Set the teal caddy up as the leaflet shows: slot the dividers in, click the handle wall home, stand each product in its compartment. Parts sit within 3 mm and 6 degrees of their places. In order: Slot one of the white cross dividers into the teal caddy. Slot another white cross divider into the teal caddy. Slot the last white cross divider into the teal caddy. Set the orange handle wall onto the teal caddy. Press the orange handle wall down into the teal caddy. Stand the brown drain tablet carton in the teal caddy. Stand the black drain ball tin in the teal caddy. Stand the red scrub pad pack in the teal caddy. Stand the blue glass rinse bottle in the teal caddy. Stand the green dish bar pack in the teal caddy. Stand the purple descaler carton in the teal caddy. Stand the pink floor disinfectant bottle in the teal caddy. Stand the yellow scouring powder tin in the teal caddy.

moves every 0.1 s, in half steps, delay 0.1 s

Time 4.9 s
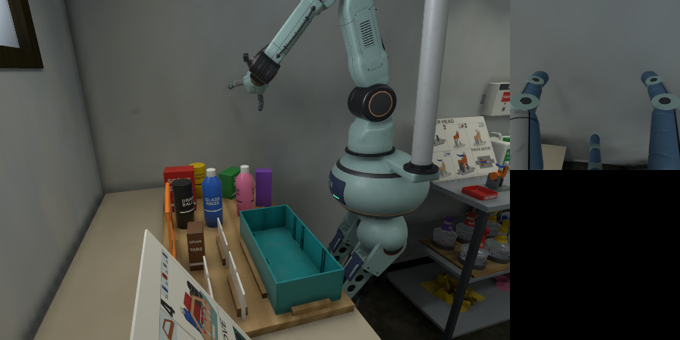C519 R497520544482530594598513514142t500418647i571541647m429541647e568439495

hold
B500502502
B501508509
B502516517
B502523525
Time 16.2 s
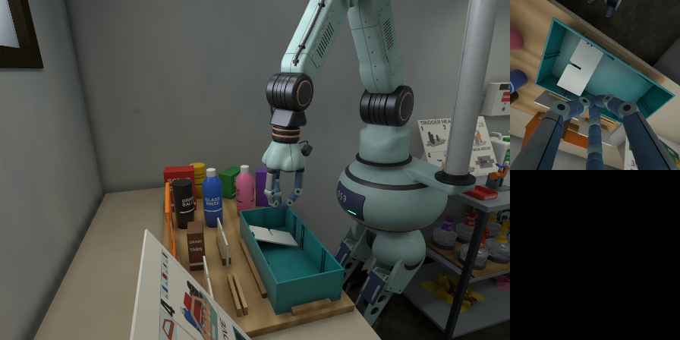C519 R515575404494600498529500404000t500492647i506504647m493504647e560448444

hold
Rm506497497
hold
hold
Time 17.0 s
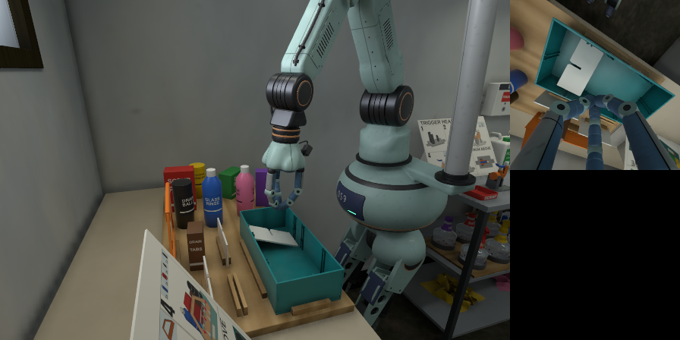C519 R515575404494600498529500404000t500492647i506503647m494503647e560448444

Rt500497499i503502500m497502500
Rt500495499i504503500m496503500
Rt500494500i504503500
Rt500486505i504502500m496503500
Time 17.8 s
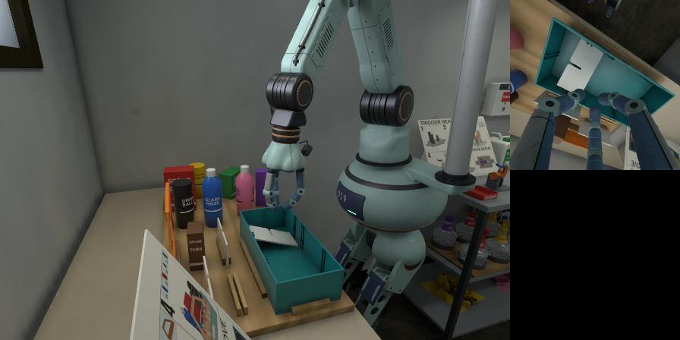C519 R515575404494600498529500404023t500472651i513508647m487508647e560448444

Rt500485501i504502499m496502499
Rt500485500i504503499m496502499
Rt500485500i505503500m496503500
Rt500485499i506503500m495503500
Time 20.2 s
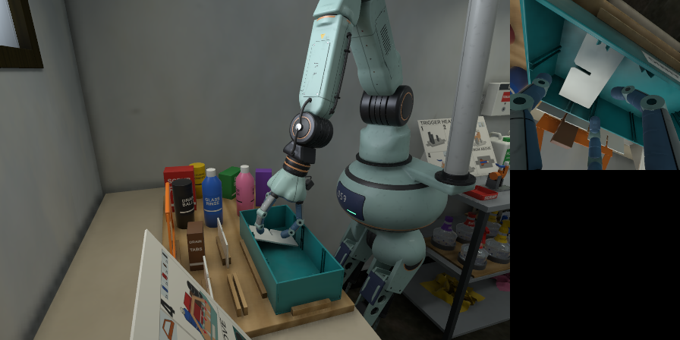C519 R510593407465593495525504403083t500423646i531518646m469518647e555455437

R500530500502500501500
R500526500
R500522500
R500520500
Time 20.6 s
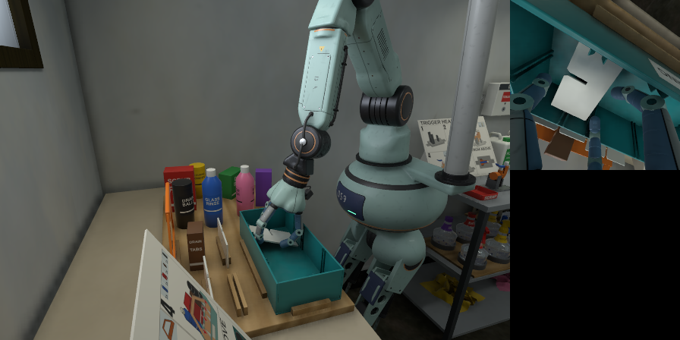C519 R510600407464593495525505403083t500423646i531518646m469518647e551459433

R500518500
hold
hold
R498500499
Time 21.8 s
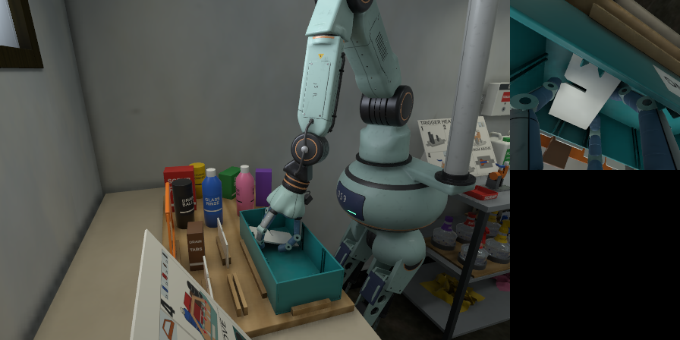C519 R510603407464593495525505403067t500438649i527516647m473516648e549462431

Rt500517500i496497501m503496501
Rt500517500i497495501m502494501
Rt500518499i499493501m501491501
Ri499490500m501490500
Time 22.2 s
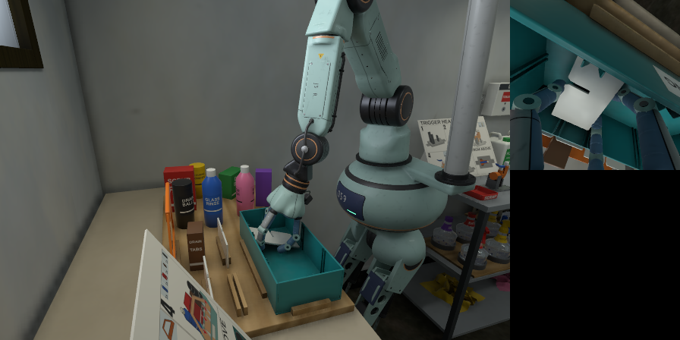C519 R510603407464593495525505403064t500444649i526518650m473519650e549462431

Rt500518499i498490499m502490499
Rt500518499i497490499
hold
hold
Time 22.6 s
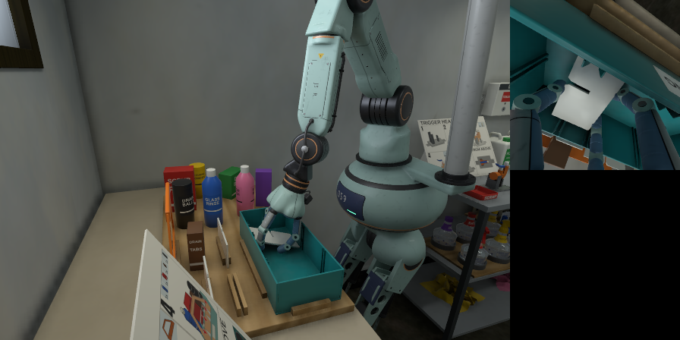C519 R510603407464593495525505403064t500444649i526517651m473519651e549462431

R500496500499502504500
R500492500498502506500
R502484501500500508500
R502476501
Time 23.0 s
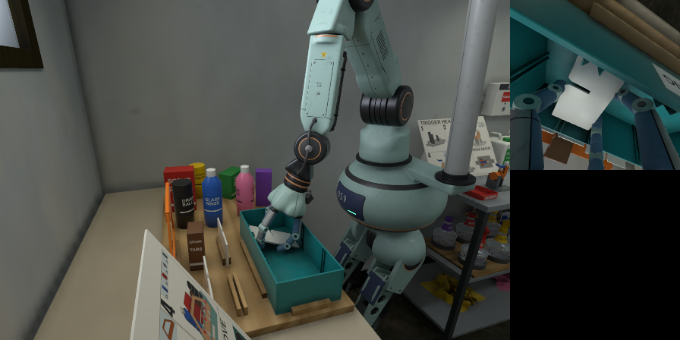C519 R510601407461592495525505403064t500444649i526518651m473519651e550461431

R500468500499500504500
R498458499
R498450499
R496444499
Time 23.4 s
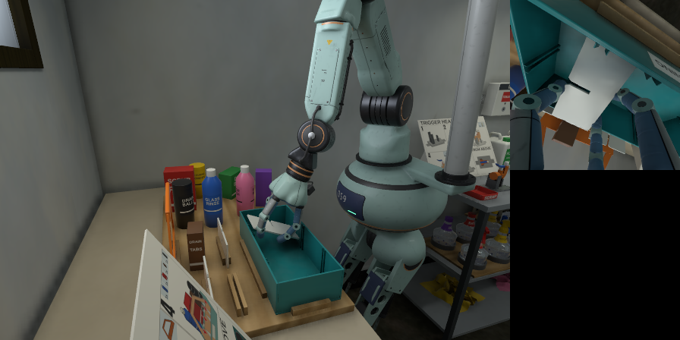C519 R509593407459591494525505403064t500445649i526518651m473519651e554456434

R494444498
R495446496
R501458490498510499500
R509474484496522501500
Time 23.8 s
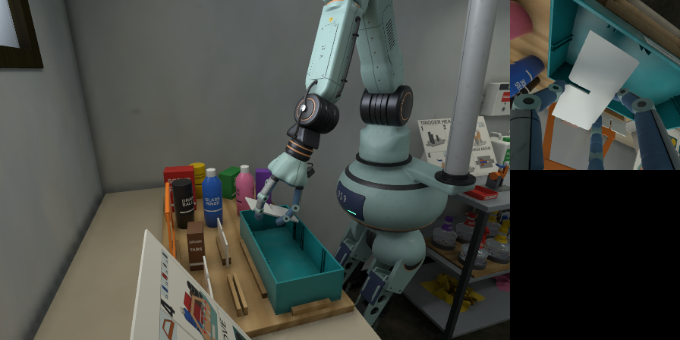C519 R509581406459591494524505403064t500445649i526518651m473519651e561449441

R511482482496532501500
R513486483494536500500
R513490485494536500500
R512492489494536500500
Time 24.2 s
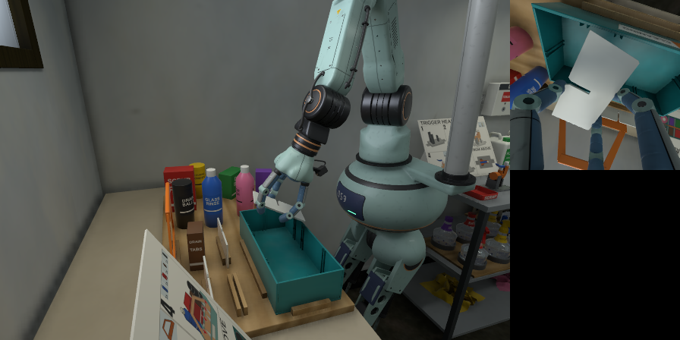C519 R511577403458591500499500400064t500445649i526518651m473519651e565447441

R512494489492538500500
R512496489492536500500
R512496489492536500500
R511498491492538498500
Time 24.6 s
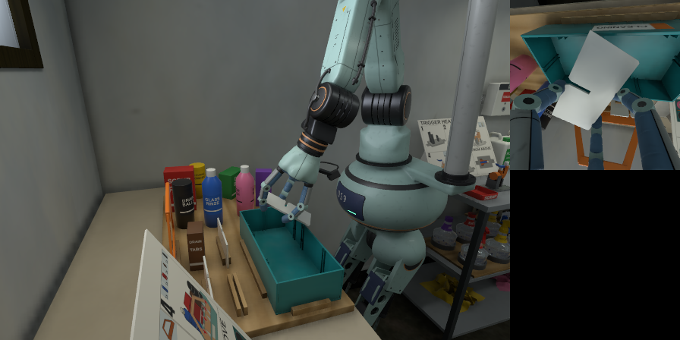C519 R514576400459591507471494404064t500445649i526518651m473519651e566448439

R512500489492538498500
R512500489492536498500
R513500489493536496500
R512500489491536495500
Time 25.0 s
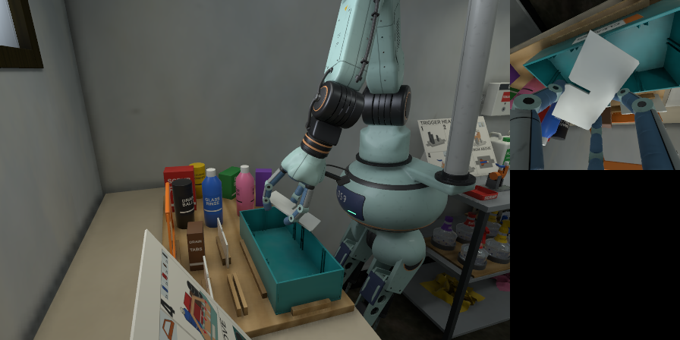C519 R517576398464592512445490417064t500445649i526518651m473519651e567449436

R512502489491536495500
R513504489491536495500
R514506487491536495500
R512504487491536495500
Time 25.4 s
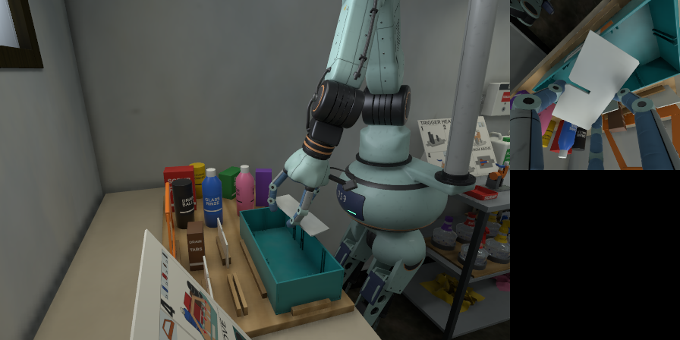C519 R520576396471595515424487436064t500445649i526518651m473519651e566450434

R512504487491536493500
R513506485490536493500
R515508484490536493500
R515508484490536493500
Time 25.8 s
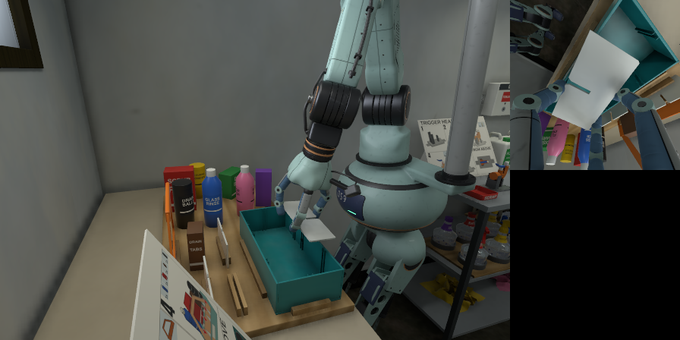C519 R523578393480597515409487461064t500445649i526518651m473519651e565451432

R516510482490536493500
R516510480490536493500
R517512478490534491500
R519514476488534490500
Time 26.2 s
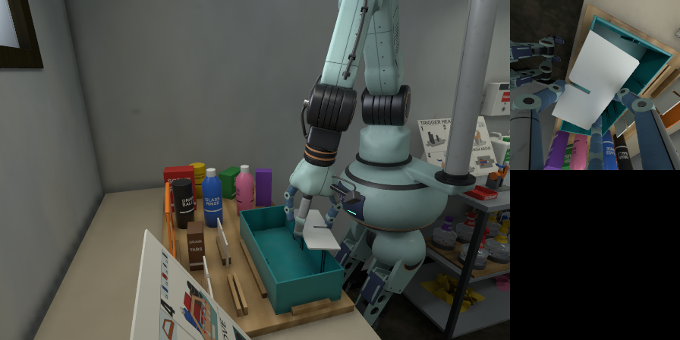C519 R527580388489599512401491489064t500445649i526518651m473519651e564453431

R520514473488534490500
R521514469488534490500
R523518463489534488500
R524520459491532489500
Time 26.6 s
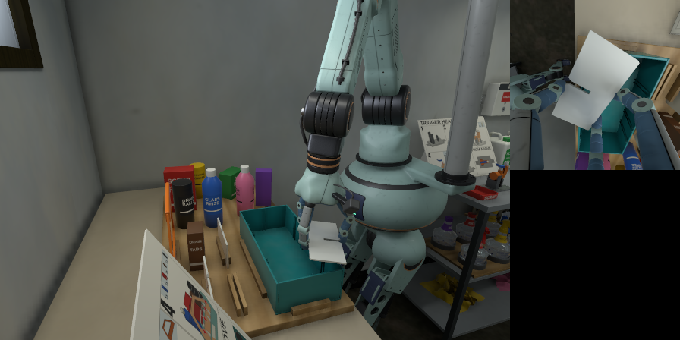C519 R532583382499600505401498515064t500445649i526518651m473519651e562455428

R524518461492526491500
R520516466493518494500
R511508482495508496500
R504502495
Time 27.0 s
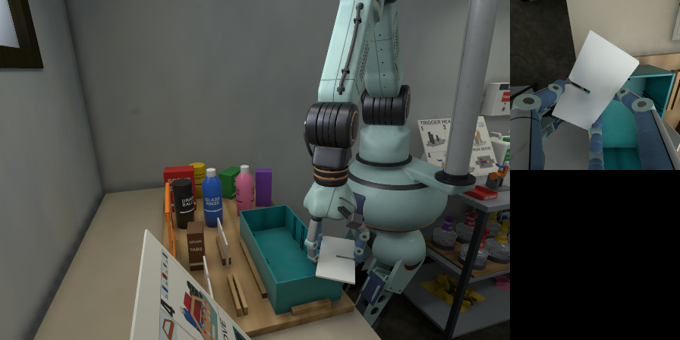C519 R537587374505600499405505532064t500445649i526518651m473519651e561459424

hold
hold
hold
hold
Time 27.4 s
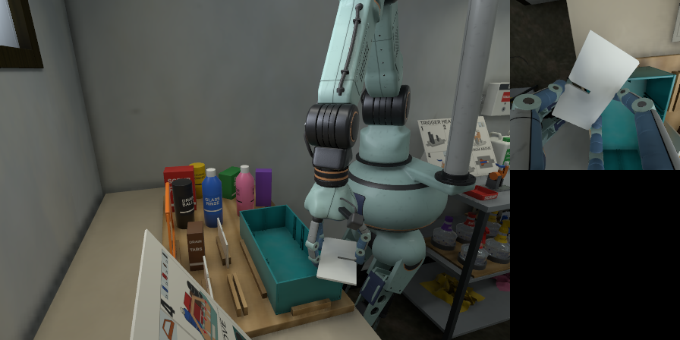C519 R537587373506600499406506532064t500445649i526518651m473519651e561459424

hold
R500510500499500502500
R499518502501500504500
R499518502
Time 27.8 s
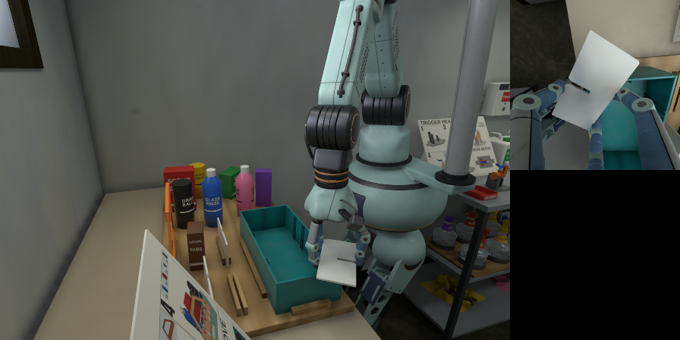C519 R537588373505600499405505532064t500445649i526518651m473519651e561459423

R500514500499500502500
R500512500
R500510500
R500506500
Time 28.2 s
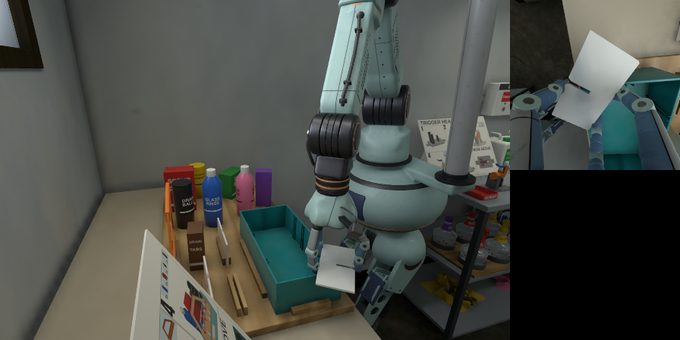C519 R537591374503600499405504532064t500445649i526518651m473519651e560461422

hold
hold
R500504500
hold
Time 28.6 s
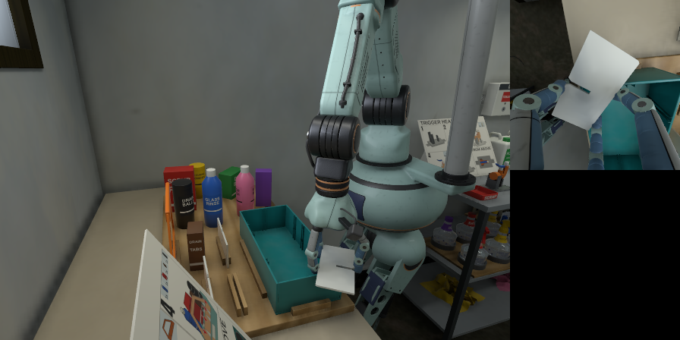C519 R537592373503600499405504532064t500445649i526518651m473519651e560461421

R500504500
hold
hold
Rt500492499i506504500m495503500
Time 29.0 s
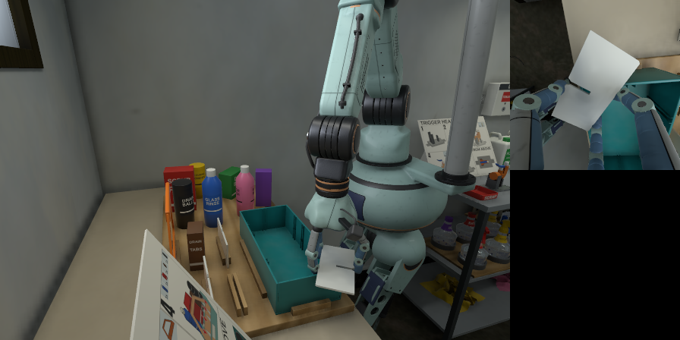C519 R537592373503600498405504532064t500445649i526518651m473519651e560461421

Rt500486498i507504500m493504500
Rt500486498m493504500
Rt500486497i505502500m496502500
Ri505501498m499499498
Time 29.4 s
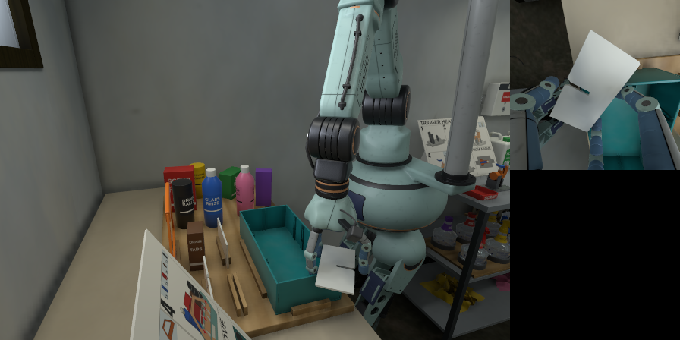C519 R537593374503600499405504532082t500432647i532521651m467522651e560461421

Rt500497500i505500499
Ri506499499m501498499
Rt500502501i504498499m501498500
R500500500i503498498m502498499
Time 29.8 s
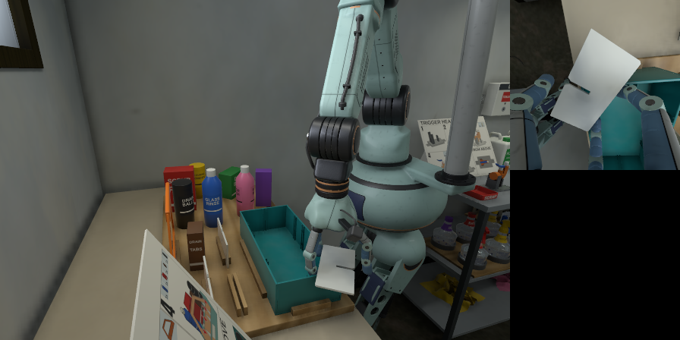C519 R537593374503600499405504532086t500426647i534521650m467521649e560461421

Ri501497499m502497500
Ri499498500
Ri498498501
R500500500i496499502m499498500
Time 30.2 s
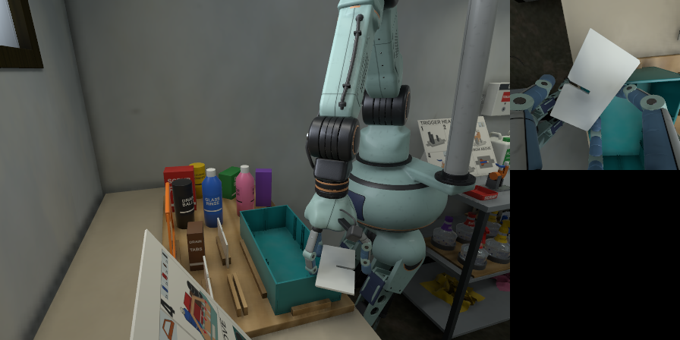C519 R537592374503600498405504532083t500427647i534519648m469520649e560461421

R493500502i496501502m498498500
R488498505i499501500m497499499
R491484504t500501500i501501499m497501499
R496468501t500503500i504501499m499502499
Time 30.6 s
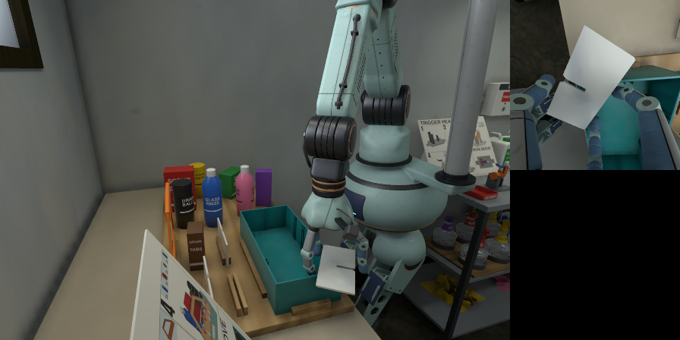C519 R536592374503600498405504532082t500427647i531519650m467518649e559461422

R499458502t500504500i504501499m499501499
R499458502i503501499m500501499
R500474500t500502500i502500499
Ri500500498m500500499
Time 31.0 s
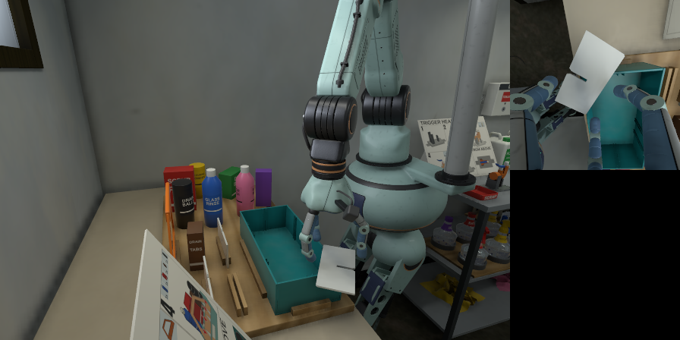C519 R535583374503600498405503532083t500431647i535521649m466520648e562457426

Rt500501500
Ri499499499
R502498501502498501500t500514500i494496500m506496500
R513486498504492507500t500520500i489493500m511494500
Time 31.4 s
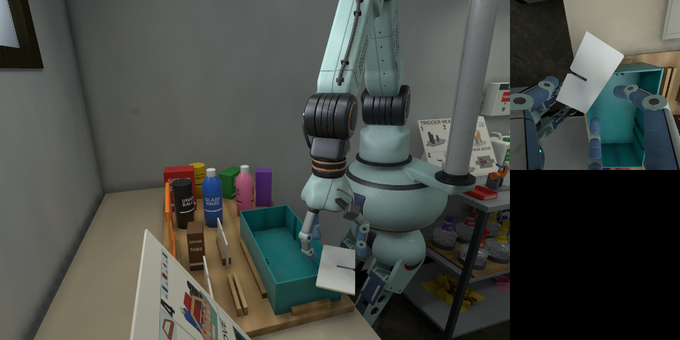C519 R535583374503600499405503532081t500433647i534520647m467519647e562457426

R524474495507484512500t500518500i489494500m511494500
R531474492511476513500t500512499i488493499m511493499
R529480492513470514500t500512500i494497500m505497500
R526486491513466512500t500512500i495497500m505497500
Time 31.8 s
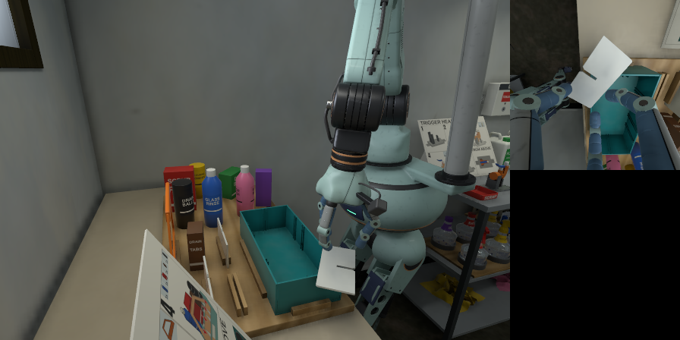C519 R540578373494600505402493518047t500455647i521512647m479512647e567454426

R524488490514466510500t500512500
R522492490514466510500t500513500
R522494490514466508500t500513500
R519496491515466506500i499499500
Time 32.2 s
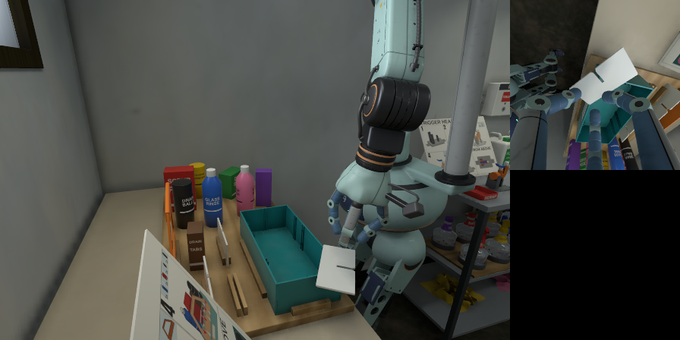C519 R545576372483598512402484491031t500471647i518510647m482510647e573454423

R517498492515466506500t500503498i494496497m506497497
R517500490515466504500t500504500i499500500m500500499
R515500490515466504500t500505498i495497497m505497497
R515502492516466503500t500510497i491495495m509495496
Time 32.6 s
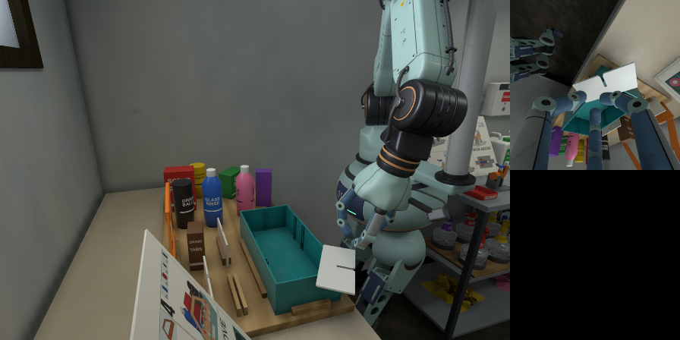C519 R549575370475595518408483464022t500478646i515509646m485509645e576455420

R515502492518466503500t500501501i503501501m498501502
R513502491518468503500t500498502
R513504491518468503500m493504503
R513504491518468501500i503502501
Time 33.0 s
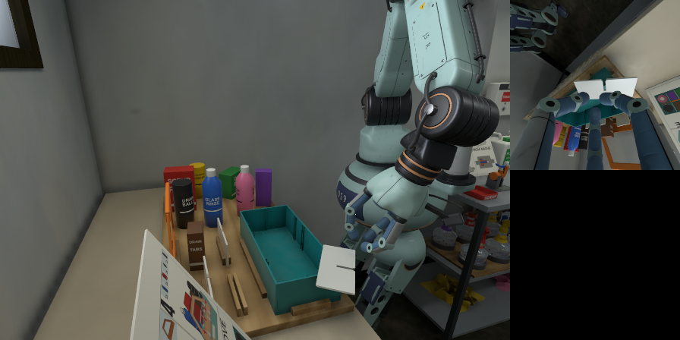C519 R552576368468592523421487440020t500481647i516509646m485509646e580457416

R511504491520468502500
R509506492520468502500
R509506492521470500500
R510508493523470500500
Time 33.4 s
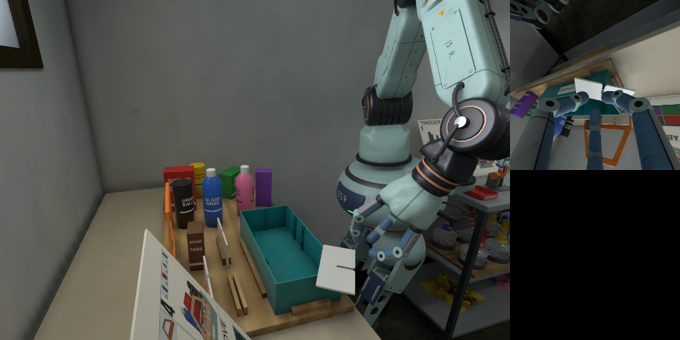C519 R554577366461588528438497421024t500480647i517510646m483510647e582461411

R509508492523470500500
R509508492523470498500
R506508493523470498500
R506510493523472500500
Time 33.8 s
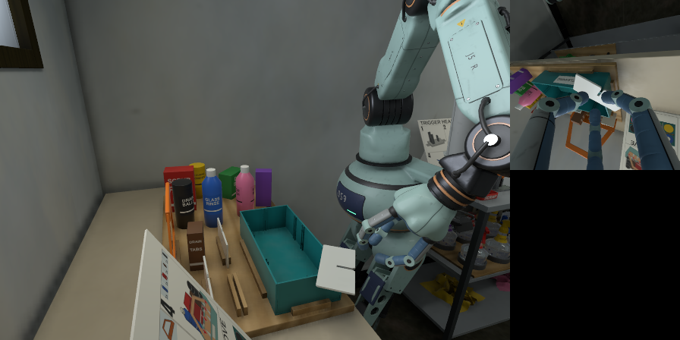C519 R555578365454582533458513410024t500480647i517510646m483510647e585465406

R506510493525472499500
R505512491525472499500
R504512493525474499500
R504512493525476499500
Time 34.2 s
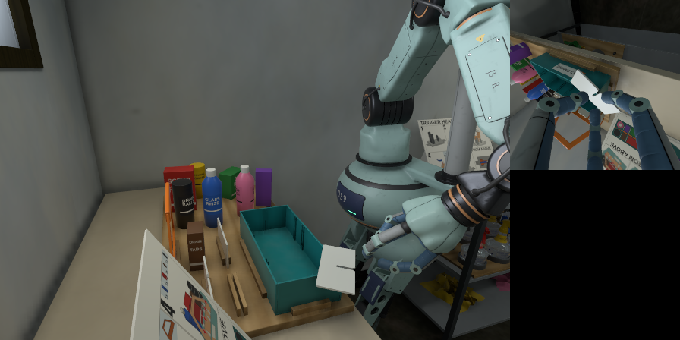C519 R556580363447576538478531407024t500480647i517510646m483510647e588470401

R504512495528474498500
R504512495530476498500
R502514494530476498500
R500514494530478498500
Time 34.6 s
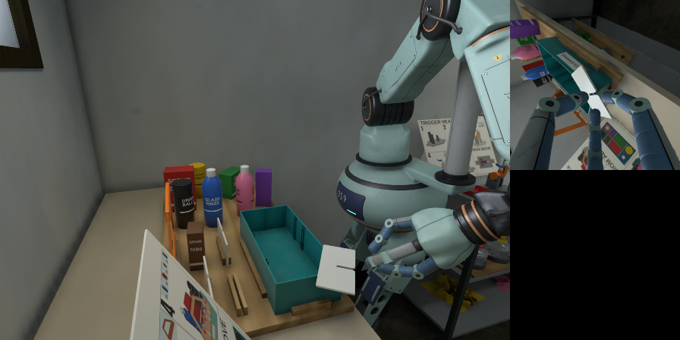C519 R557583362440568543496550414024t500480647i517510646m483510647e591477396

R500514494531478501500
R499516496531480501500
R501516496531482501500
R499514496534482499500
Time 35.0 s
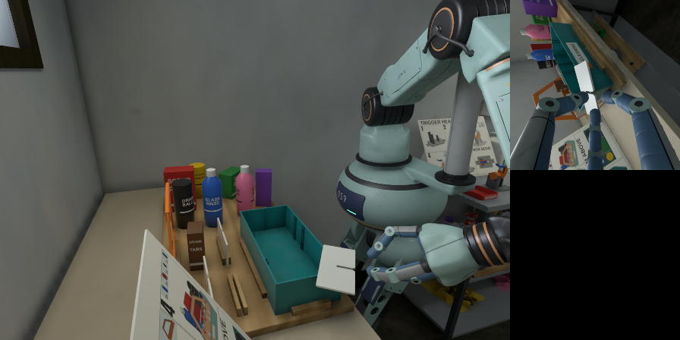C519 R557586361433557548509570429024t500480647i517510646m483510647e593485390

R497514497533482501500
R496516499533484501500
R497514497534486504500
R497514497536488504500
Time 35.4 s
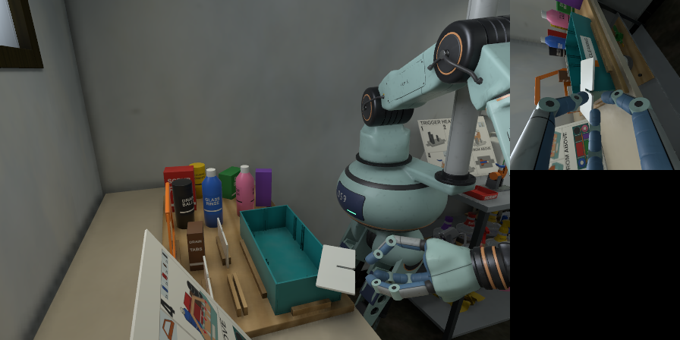C519 R556588360427544552516585450024t500480647i517510646m483510647e596495386

R496514499536490506500
R496512501536492506500
R496508499533492507500
R498508499529494508500
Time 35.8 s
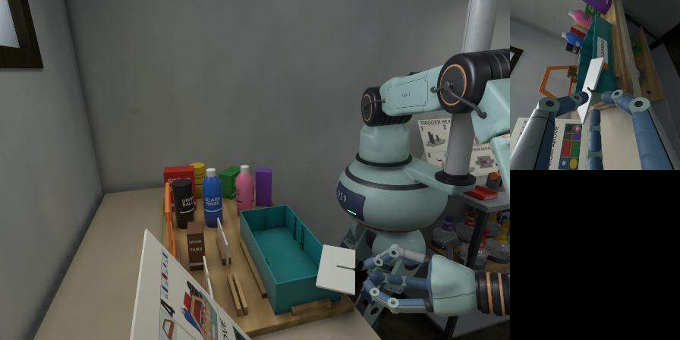C519 R555591360421526556515596477024t500480647i517510646m483510647e597508382

R500506500523496507500
R500502500515498504500
R499500502510498503500
hold
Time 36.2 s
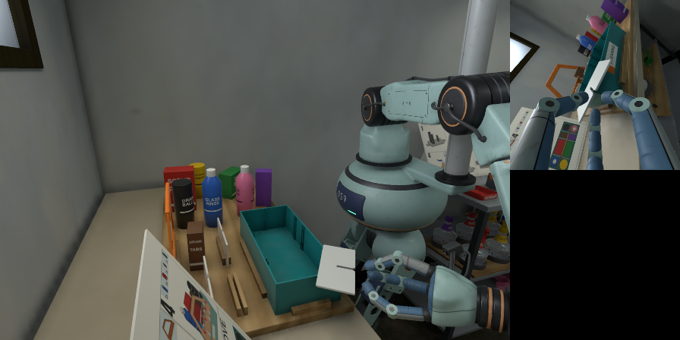C519 R555591360419513557511599492024t500480647i517510646m483510647e599517380

hold
hold
hold
hold
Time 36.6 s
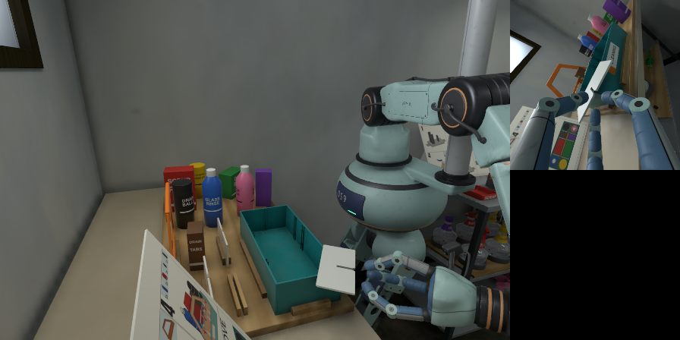C519 R555591360419513557511599493024t500480647i517510646m483510647e599517380

R490504505
R480508511
R479508515499500502500
R482506513
